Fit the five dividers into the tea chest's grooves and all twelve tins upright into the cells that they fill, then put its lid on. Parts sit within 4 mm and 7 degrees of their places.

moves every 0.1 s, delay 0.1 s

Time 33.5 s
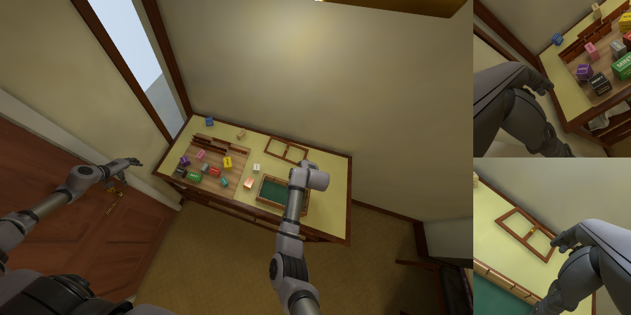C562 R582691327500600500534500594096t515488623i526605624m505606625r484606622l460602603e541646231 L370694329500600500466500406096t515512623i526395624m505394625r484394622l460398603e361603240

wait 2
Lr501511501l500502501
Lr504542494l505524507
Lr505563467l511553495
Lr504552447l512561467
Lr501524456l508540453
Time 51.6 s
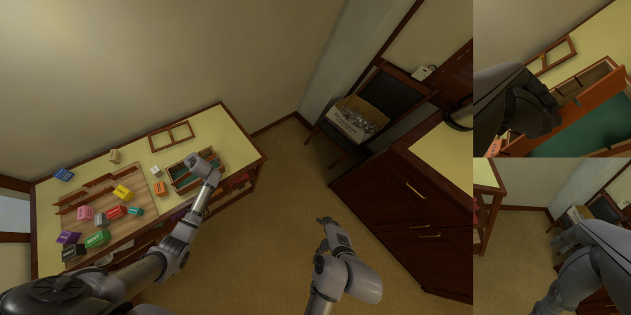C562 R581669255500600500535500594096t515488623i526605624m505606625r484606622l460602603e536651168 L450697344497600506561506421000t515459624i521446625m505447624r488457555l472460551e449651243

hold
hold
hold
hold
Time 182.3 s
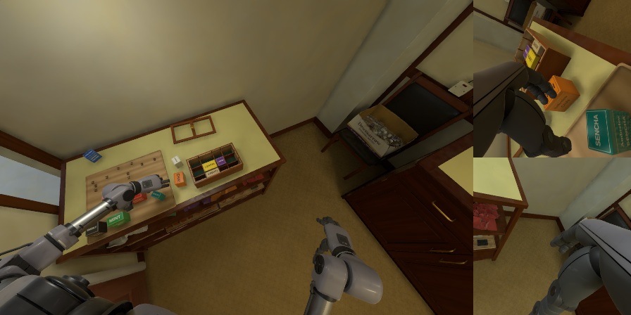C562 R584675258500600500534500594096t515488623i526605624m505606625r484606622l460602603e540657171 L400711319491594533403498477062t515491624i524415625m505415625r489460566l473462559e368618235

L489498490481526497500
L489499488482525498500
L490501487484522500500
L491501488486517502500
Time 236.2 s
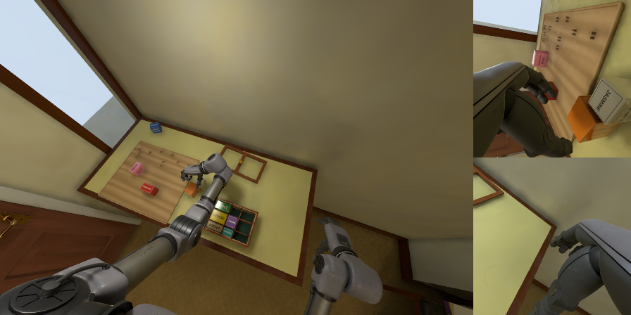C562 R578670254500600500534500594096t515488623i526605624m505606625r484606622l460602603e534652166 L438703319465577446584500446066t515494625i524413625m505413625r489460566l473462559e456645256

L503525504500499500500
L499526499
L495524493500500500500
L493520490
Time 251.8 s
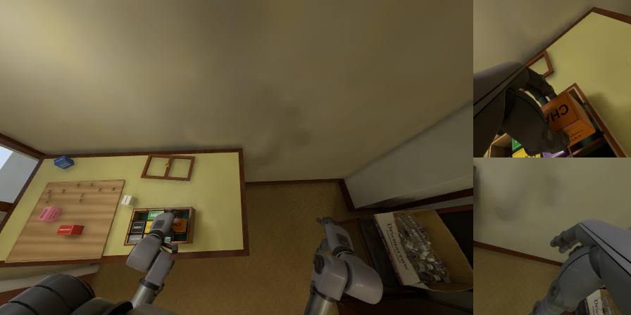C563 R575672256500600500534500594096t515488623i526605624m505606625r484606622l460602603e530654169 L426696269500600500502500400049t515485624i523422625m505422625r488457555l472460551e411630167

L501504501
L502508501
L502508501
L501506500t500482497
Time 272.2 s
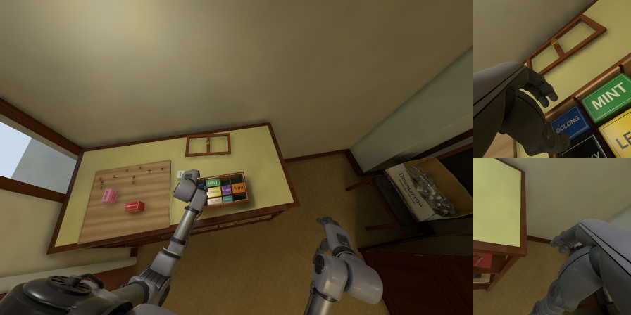C562 R584669254500600500535500594096t515488623i526605624m505606625r484606622l460602603e538651167 L451704323499600501513501401054t515487624i524419626m505419626r489460563l473461556e437653219

L455494525499506500500m500499500r500500501
L453500526500506500500r500500501
L459506522500505499500
L468510517500504499500
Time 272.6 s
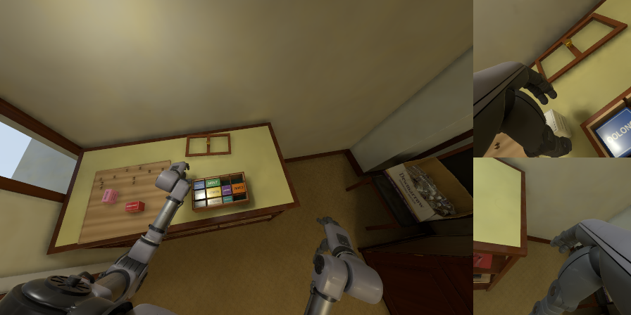C562 R583669254500600500535500594096t515488623i526605624m505606625r484606622l460602603e538651167 L431702334500600500504500400062t515492624i524415626m505415625r489460566l473462559e413648231

L480512511
L491512505
L498508501
hold
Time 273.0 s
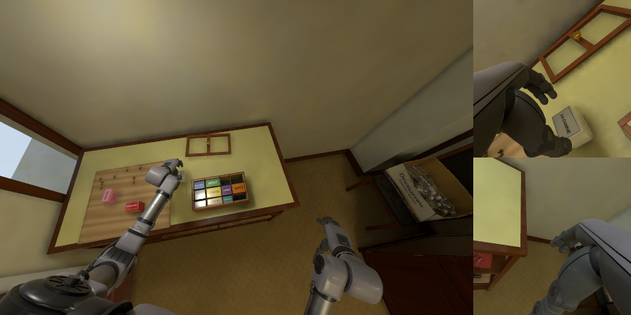C562 R584669254500600500535500594096t515488623i526605624m505606625r484606622l460602603e538651167 L424707339501600500501500400062t515492624i524415626m505415625r489460566l473462559e410647235

hold
L500505500
L499510500
L499514500
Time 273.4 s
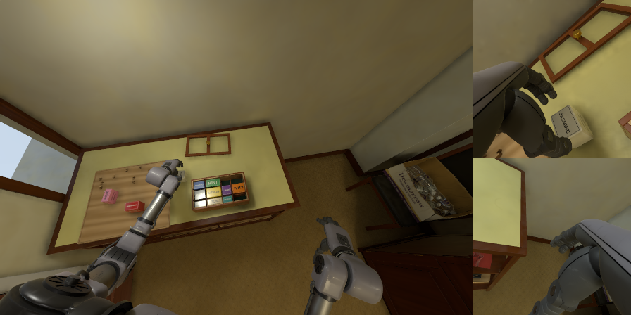C562 R583669254500600500535500594096t515488623i526605624m505606625r484606622l460602603e538651167 L424708339501600500501500400062t515492624i524415626m505415625r489460566l473462559e410647235

L500515500t500498500i500501500m500502500
L500514500t500495500i500504500m500505500
L500511500t500495500
L500507500t500495500i500504500m500505500
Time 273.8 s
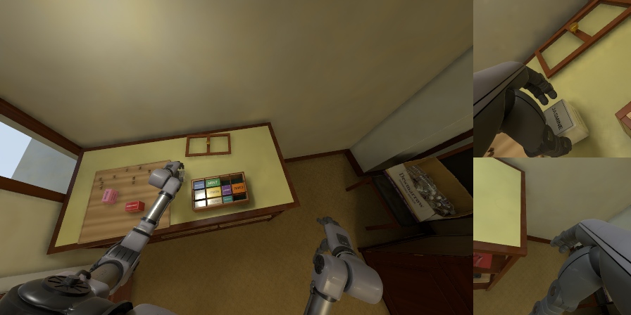C562 R584669254500600500535500594096t515488623i526605624m505606625r484606622l460602603e538651167 L424714339501600500501500400059t515490624i524416626m505417625r489460566l473462559e413648236

L500504500t500496500i500505500m500505500
Lt500496500i500505500m500505500
L500501500t500496500i500505500m500505500
Lt500501500i499506500m500499500
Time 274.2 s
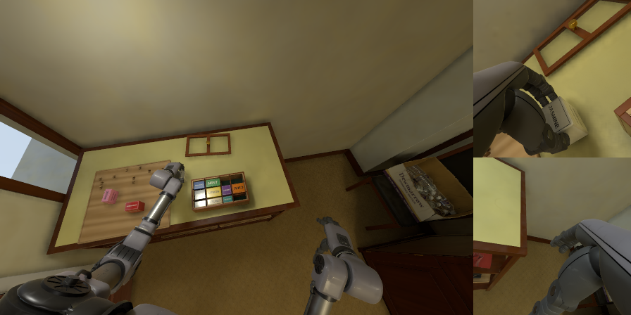C562 R584669254500600500535500594096t515488623i526605624m505606625r484606622l460602603e538651167 L424716339501600500501500400048t515485624i523422626m505422625r489460566l473462559e414648236

Lt500497500i500502500m500501500
Lt501490499i500504499m500504499r500500498l500500498
Lt501482497i500506498m500508498r500500497
L500498500t501482497i499508499m500508498l500500497
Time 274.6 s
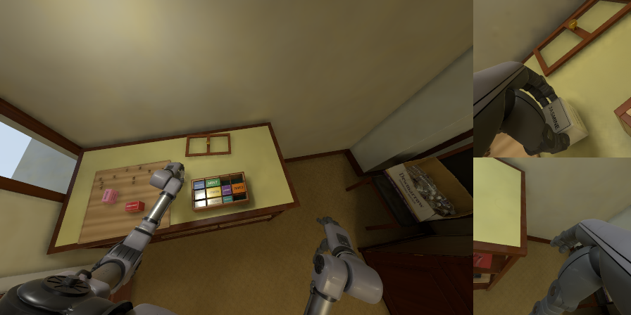C562 R584669254500600500535500594096t515488623i526605624m505606625r484606622l460602603e538651167 L424716339501600500501500400046t515485624i523424625m505423625r489460565l473462559e414648236

L500489500t501482497i499509499m500509498r500500497
L500477500i499510499r500500497l500500498
L501464500500501501500l500500498
L506453500500504501500r500500497l500500498
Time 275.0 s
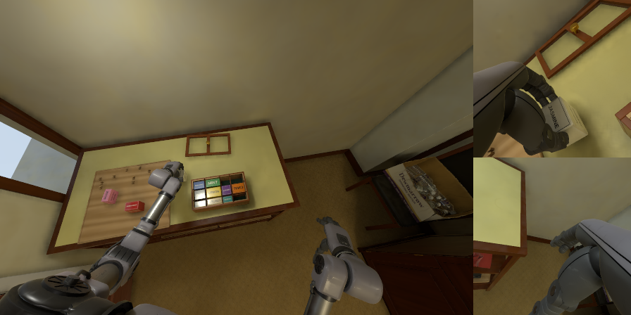C562 R584669254500600500535500594096t515488623i526605624m505606625r484606622l460602603e538651167 L424710339500600500501500400045t515484624i523424625m505424625r489460561l473462556e410647235

L521452497500513500500
L536459494499523499500t502482497r500499497l500499498
L548472492499530499500
L553485493500533500500
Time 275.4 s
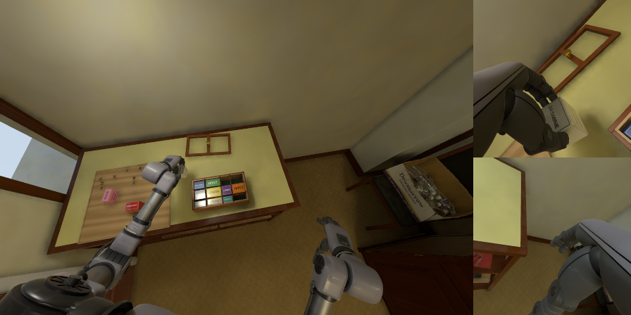C562 R584669254500600500535500594096t515488623i526605624m505606625r484606622l460602603e538651167 L432693337500600500483500401045t514484624i523424625m505424625r489460559l473462554e407646234

L556494492500535500500r500499499l500499498
L556497491499535499500
L556499491499535499500
L555501492500534499500r500499499l500499499
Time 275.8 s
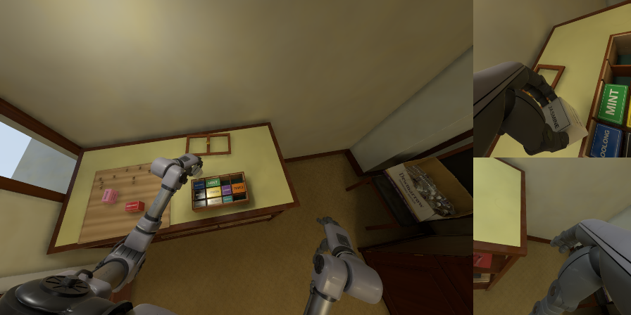C562 R583669254500600500535500594096t515488623i526605624m505606625r484606622l460602603e538651167 L458688332499600500433500425045t515484624i523424625m505424625r488458557l472460551e422650239

L556503492500534499500
L552505492499533499500
L546506493499529499500
L536507495500522499500
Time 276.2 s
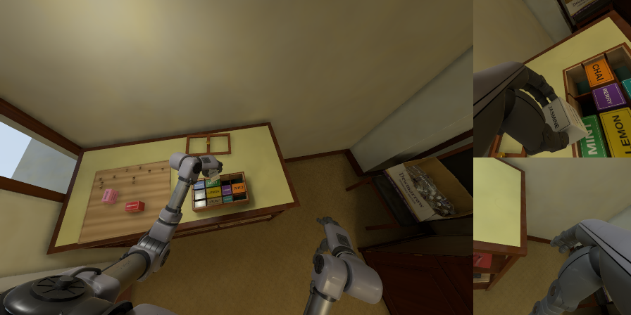C562 R584669254500600500535500594096t515488623i526605624m505606625r484606622l460602603e538651167 L478690329500600500408500461045t515484624i523424625m505424625r488458556l472460551e437651244

L524508496500515499500
L513509497500508500500
L506506499500504500500
hold
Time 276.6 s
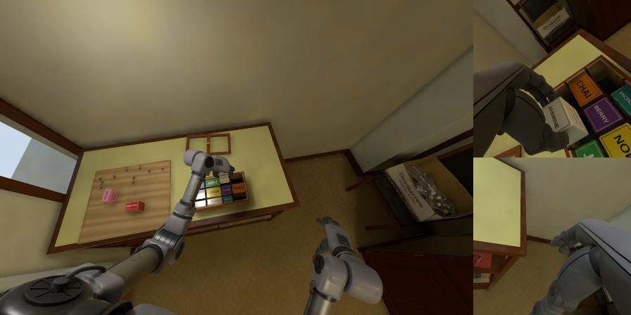C562 R583669254500600500535500594096t515488623i526605624m505606625r484606622l460602603e538651167 L489694327500600500401500485045t515484624i523424625m505424625r488458556l472460551e447650248

hold
hold
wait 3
L499500501
hold
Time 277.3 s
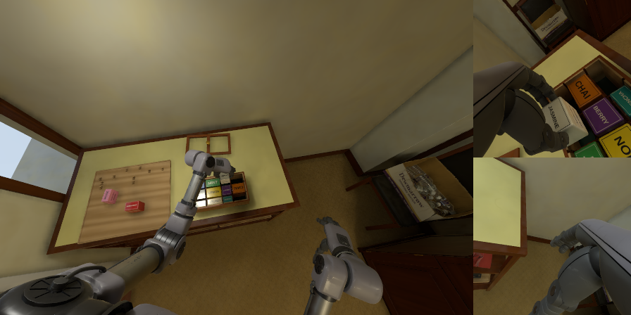C562 R584669254500600500535500594096t515488623i526605624m505606625r484606622l460602603e538651167 L489694327501600500401501485045t515484624i523424625m505424625r488458556l472460551e447650248

hold
hold
L501502500
L500505500499500500500
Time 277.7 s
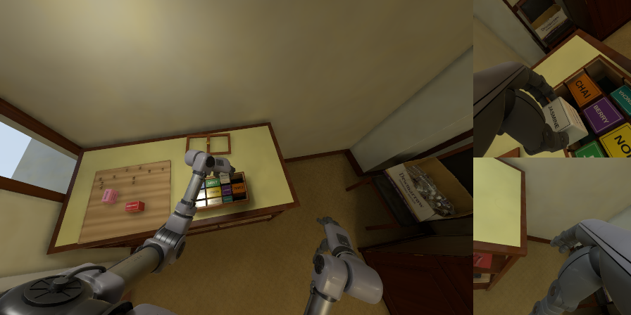C562 R583669254500600500535500594096t515488623i526605624m505606625r484606622l460602603e538651167 L489694327501600500401501485045t515484624i523424625m505424625r488458556l472460551e447650249

L500508500
L500510501
L500511500
L500510500
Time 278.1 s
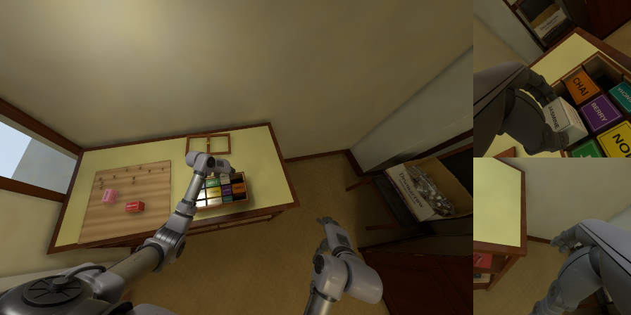C562 R584669254500600500535500594096t515488623i526605624m505606625r484606622l460602603e538651167 L489699327501600499401500485045t515484624i523424625m505424625r488458556l472460551e447650249

L500510500
L500509500
L500507500
L500505500
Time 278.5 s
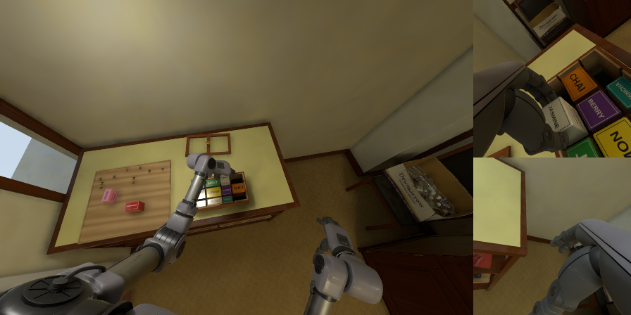C562 R584669254500600500535500594096t515488623i526605624m505606625r484606622l460602603e538651167 L489703327501600499401500485045t515484624i523424625m505424625r488458556l472460551e447649249

L500503500
hold
hold
hold
L500506500
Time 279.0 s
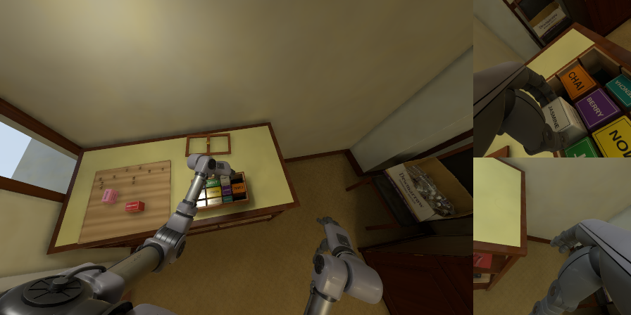C562 R584669254500600500535500594096t515488623i526605624m505606625r484606622l460602603e538651167 L489703327501600499401500485045t515484624i523424625m505424625r488458556l472460551e447649249

L500511500
L500513500
L500512500t502486498i499507499m500507498
L500510500t501495500i500502500m500502500
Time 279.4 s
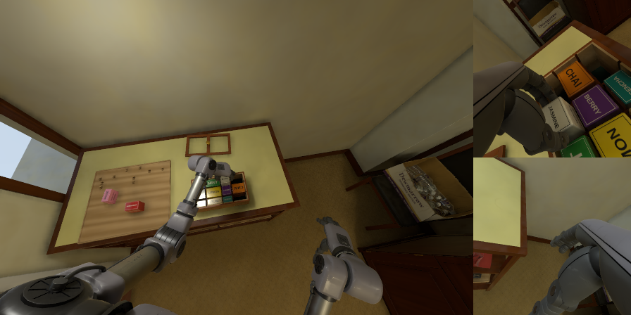C562 R584669254500600500535500594096t515488623i526605624m505606625r484606622l460602603e538651167 L489707327501600499401500485045t515484624i523424625m505424625r488458556l472460551e448649249

L500506500t500501500i500499500m500499500
hold
L500501501i500499500m500499500
Lt500501500i500499500m500499500
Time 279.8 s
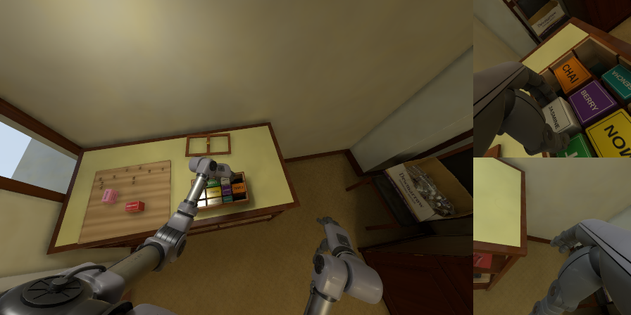C562 R584669254500600500535500594096t515488623i526605624m505606625r484606622l460602603e538651167 L489710327501600499401500485049t515486624i523422626m505422625r488458556l472460551e448649250

Lt500503500i500497500m500497500
Lt499504500i500496500m500496500
Lt499505500
L499499499500499500500
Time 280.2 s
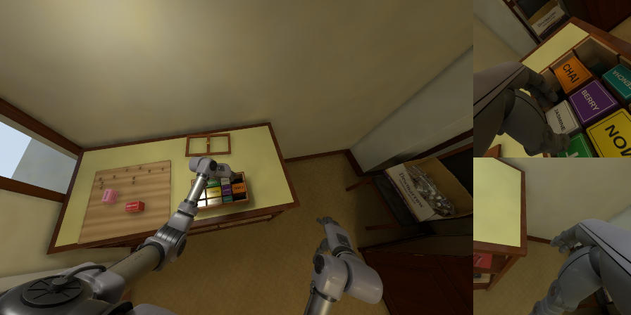C562 R584669254500600500535500594096t515488623i526605624m505606625r484606622l460602603e538651167 L489710327500600499401500485053t515487624i523420626m505420625r488458556l472460551e448649250

L496491498500497500500
L492482497500494500500i500498500m500498500r500501503l500501503
L480480495500486500500t500504500i501495500m500495500r500502506l500501504
L469484491500478500500t500507500i501492500m500492500r500503507l500501504
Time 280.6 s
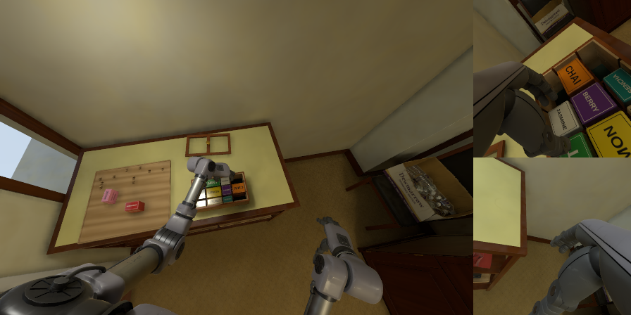C562 R584669254500600500535500594096t515488623i526605624m505606625r484606622l460602603e538651167 L487706327500600499402500480058t514491624i524418626m505418625r488458556l472460551e446650247

L460489488500472500500t501509500i501490500m500490500r500501506l500501504
L458493488500469500500t501508500i501491500m500491500r500500504l500501504
L456496488500467500500r500500503l500501504
L455497487500467500500l500501503
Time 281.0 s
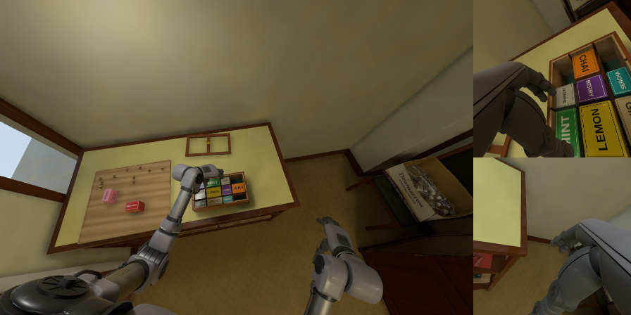C562 R584669254500600500535500594096t515488623i526605624m505606625r484606622l460602603e538651167 L472701323501600499417500445077t515499624i525407626m505407626r489460564l473461557e433652233

L456497487500467500500r500500501
L455497487501467501500
L455498487501467501500
L456498488500468501500
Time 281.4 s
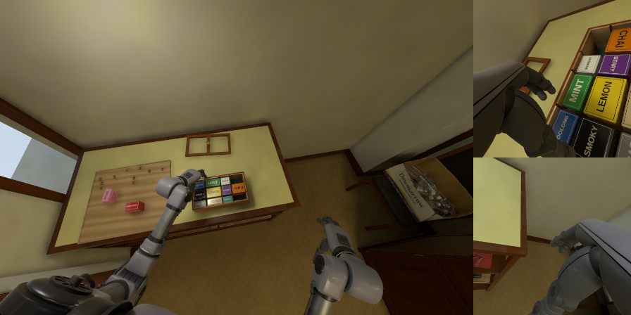C562 R583669254500600500535500594096t515488623i526605624m505606625r484606622l460602603e538651167 L450699317501600500459500409082t515502624i525405626m505405625r489460566l473462560e417649215

L456499488500468501500
L455499488500467501500
L456500487500467501500
L455501488500467501500
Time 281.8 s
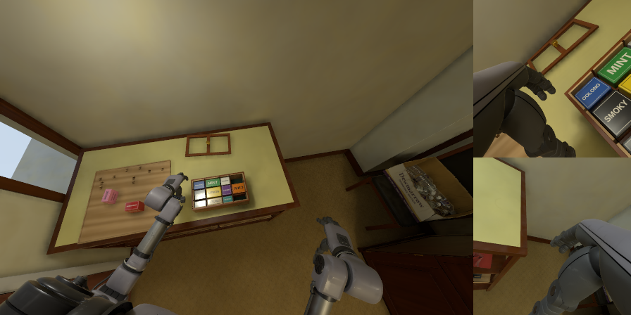C562 R584669254500600500535500594096t515488623i526605624m505606625r484606622l460602603e538651167 L431698312501600500507500400082t515502624i525405626m505405625r489460566l473462560e407645209

L455502488500468501500
L454502487500467501500
L456503487499467501500
L455504488499467501500
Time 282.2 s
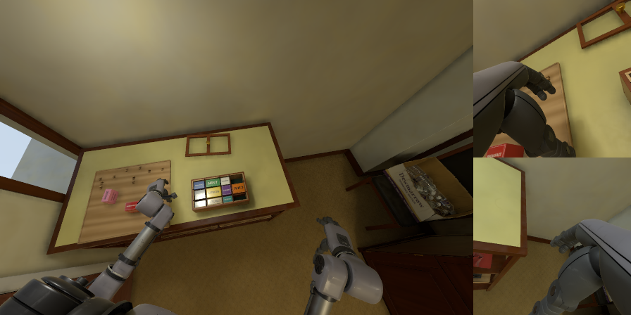C562 R583669254500600500535500594096t515488623i526605624m505606625r484606622l460602603e538651167 L414699307501600501547500412082t515502624i525405626m505405625r489460566l473462560e399641207

L455504488499467501500
L455503487499467501500
L454504487499467501500
L455504487499468501500
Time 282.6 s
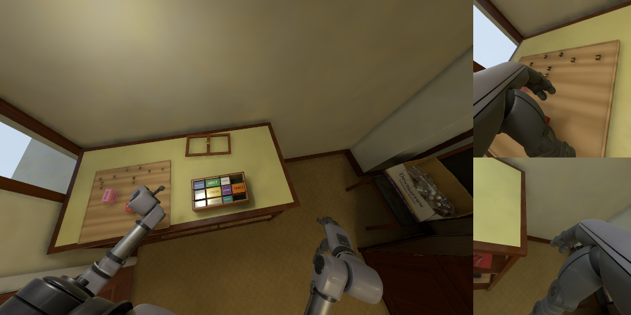C562 R584669254500600500535500594096t515488623i526605624m505606625r484606622l460602603e538651167 L393700302501600501586500450082t515502624i525405626m505405625r489460566l473462560e388634212

L455504487499467501500
L457504488499469501500
L463505490499473501500
L471506492499478500500
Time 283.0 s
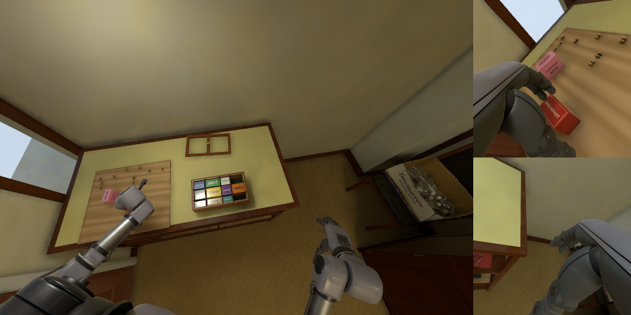C562 R584669254500600500535500594096t515488623i526605624m505606625r484606622l460602603e538651167 L376702297500600501599500489082t515502624i525405626m505405625r489460566l473462560e381629218

L480507494499485500500
L487507496499491500500
L494505498
L499502500
